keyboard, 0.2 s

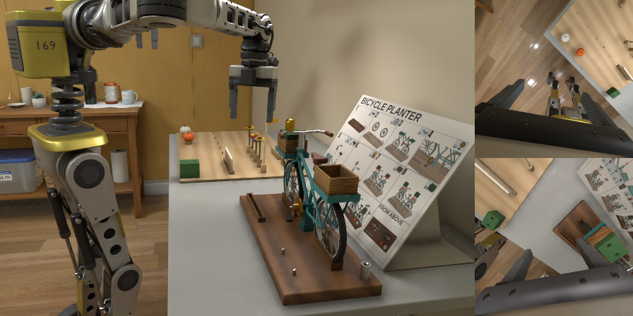R 37 180 918, -4 100 -8, 92 0 -40, 86. L -340 23 1469, 0 100 0, 65 0 -76, 110. Base. Camera 404, 0 30 95, 100 -1 0

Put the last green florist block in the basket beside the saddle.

R> a21 f13 w21 k1 e8 j1
